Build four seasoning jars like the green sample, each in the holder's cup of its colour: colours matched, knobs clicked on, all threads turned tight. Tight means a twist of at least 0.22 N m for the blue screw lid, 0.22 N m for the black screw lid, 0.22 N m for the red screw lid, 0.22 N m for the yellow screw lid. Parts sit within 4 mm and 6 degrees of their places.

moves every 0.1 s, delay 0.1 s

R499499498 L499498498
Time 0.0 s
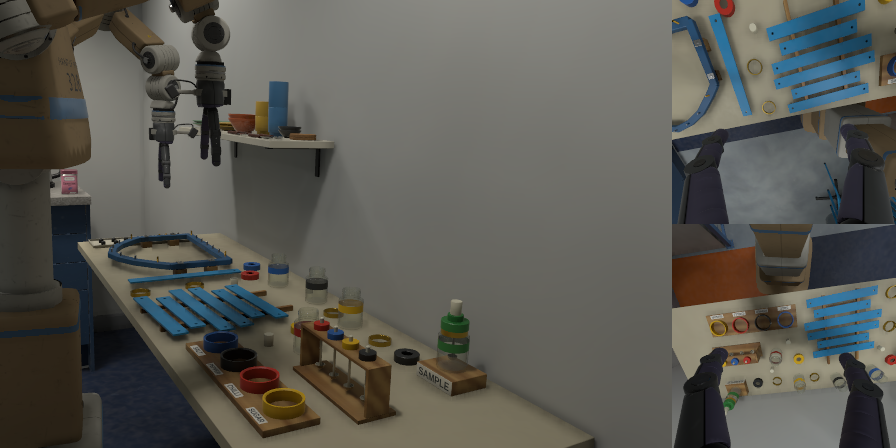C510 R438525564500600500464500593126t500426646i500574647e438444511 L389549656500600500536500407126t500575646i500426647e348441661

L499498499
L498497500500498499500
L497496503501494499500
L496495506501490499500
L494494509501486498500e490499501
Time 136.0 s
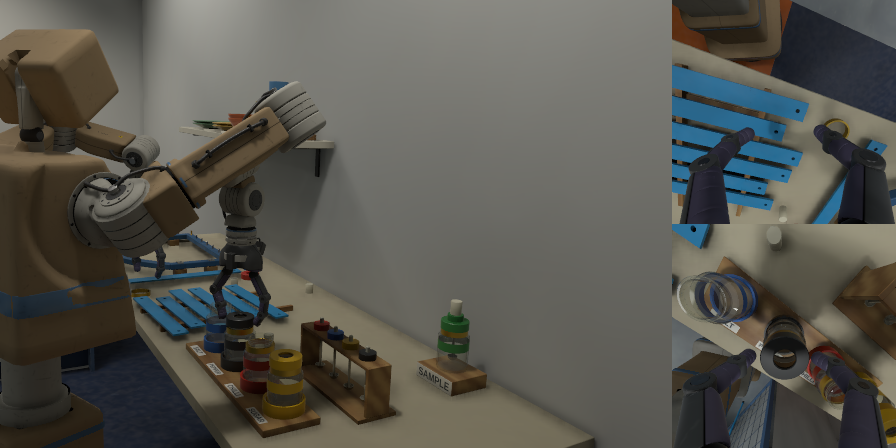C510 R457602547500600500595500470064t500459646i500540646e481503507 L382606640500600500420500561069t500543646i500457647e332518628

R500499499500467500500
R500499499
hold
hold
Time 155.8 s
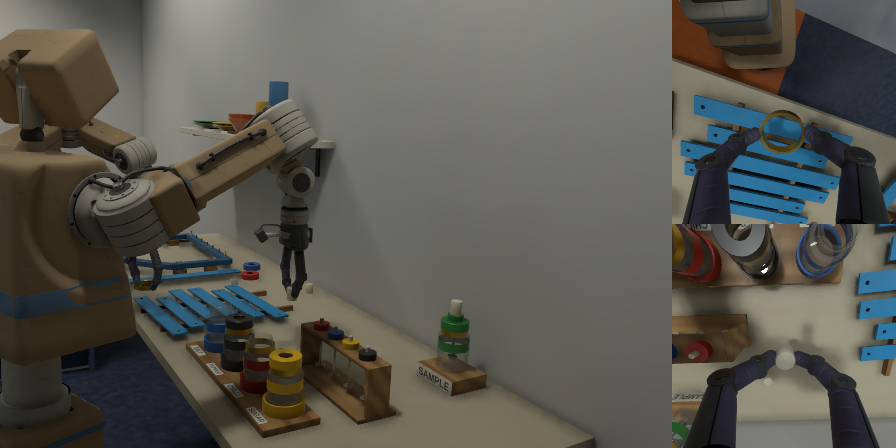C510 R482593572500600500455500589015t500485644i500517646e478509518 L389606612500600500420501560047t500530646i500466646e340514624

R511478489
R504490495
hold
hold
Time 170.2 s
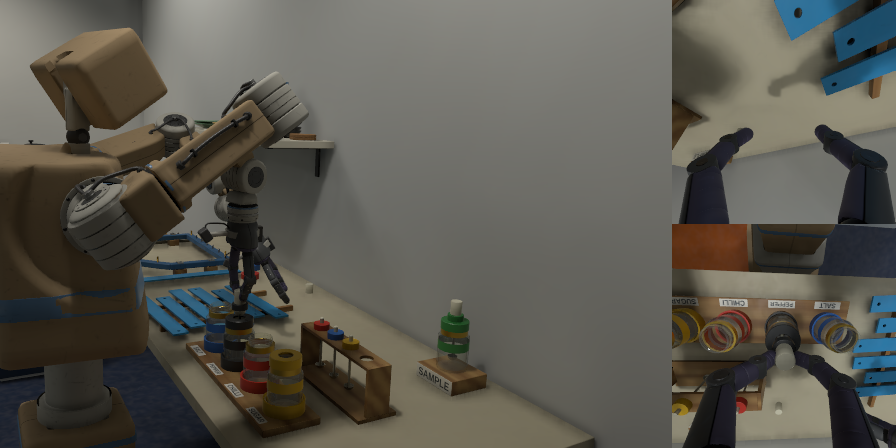C510 R457592546498600505450495586014t500485644i500516645e475501494 L473607604552585507486500599072t500544646i500456647e402519630

hold
hold
Rt500531482i500454468
R500498499t500511496i500481493
Rt500499500i500501500
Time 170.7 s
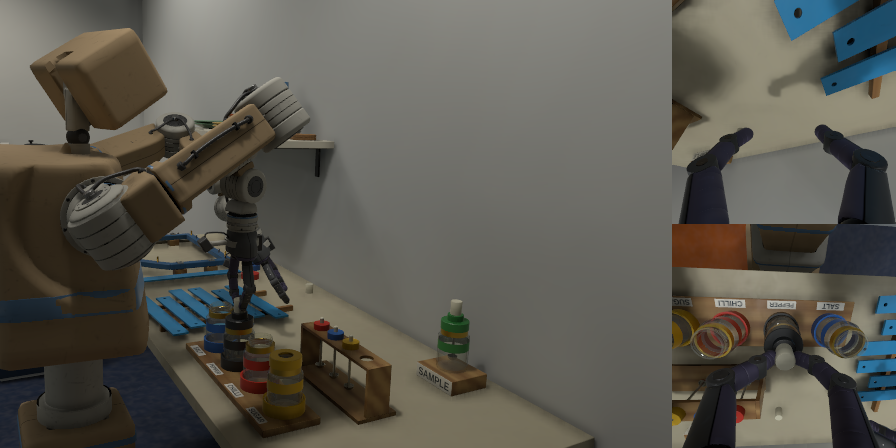C510 R457595546498600505450495586015t500485644i500516646e475502495 L473606604552585507486500599072t500544646i500456647e402519630

R500496499t500497500i500503500
R500485498501496499500t500496500i500504500
R503475499503491498500t500490500i500509500
R515475506506481496500t500490501 L499498498
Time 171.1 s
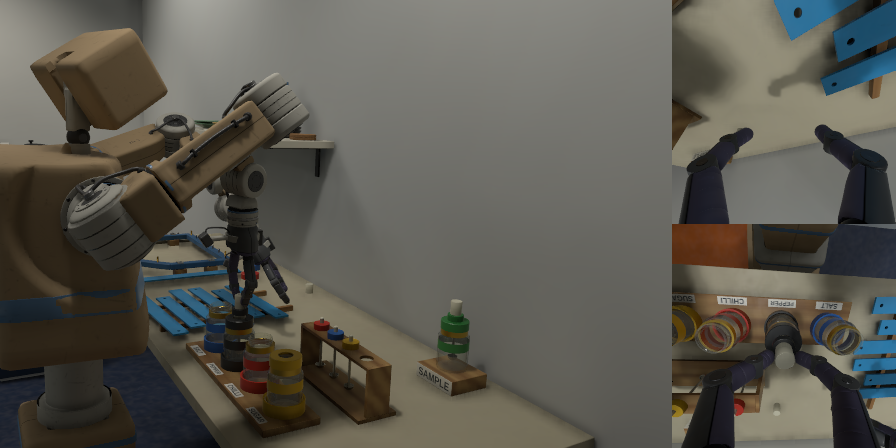C510 R457591546499600506446494584023t500480645i500520646e475501494 L473607604552585507486500599072t500544646i500456647e402519630

R529482515508472493500t500494501
R539492521509467491500i500502500
R540502522509467490500e505503497
R529513518509469489500e506507500
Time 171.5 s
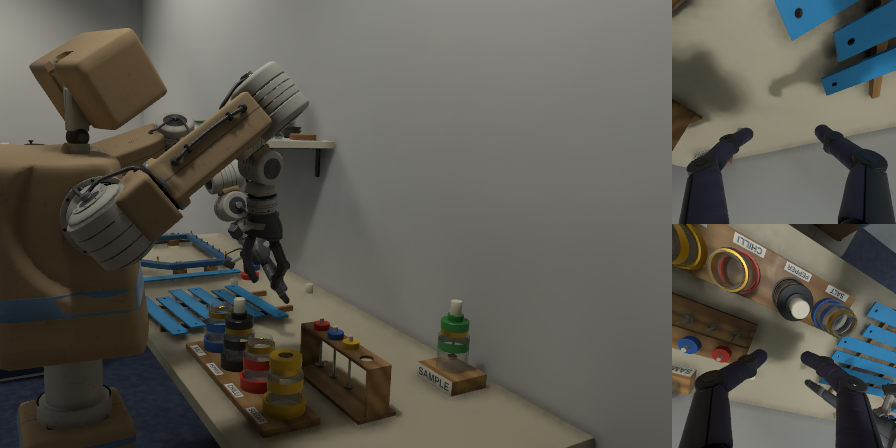C510 R470585554504598518417493555038t500472646i500527646e475497489 L473606604552585507486500599072t500544646i500456647e402519630

R516518513508473489500
R507513506505483493500
hold
hold
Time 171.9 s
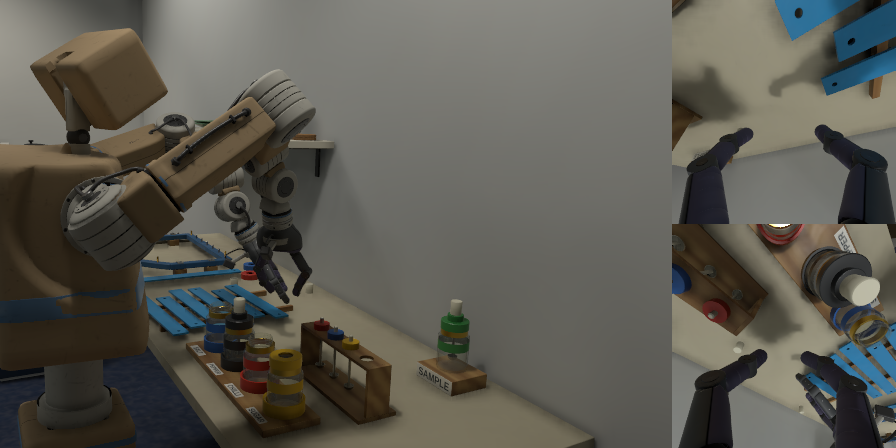C510 R477591560507596528403500525038t500472646i500527646e477500489 L473606604552585507486500599072t500544646i500456647e402519630

hold
R499499499500500499500
hold
B500502500
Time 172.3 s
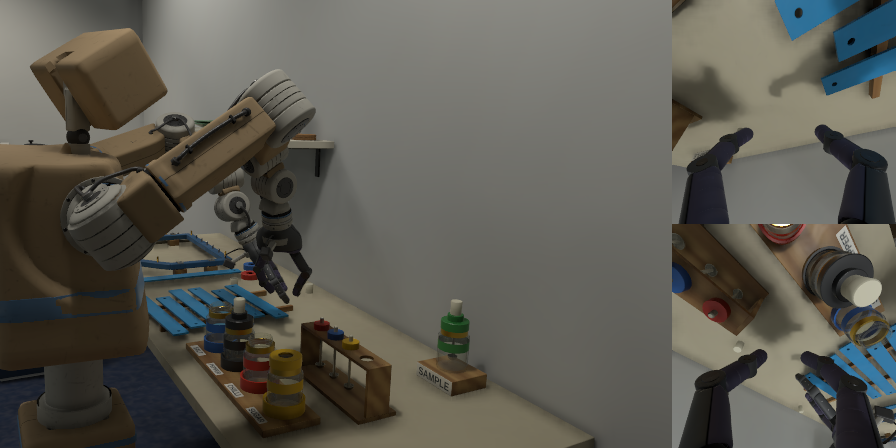C510 R477591560508596528403501525038t500472646i500527646e477500489 L473606604552585507486500599072t500544646i500456647e402519630

B501507500
B501514500
B502522500
B503530500
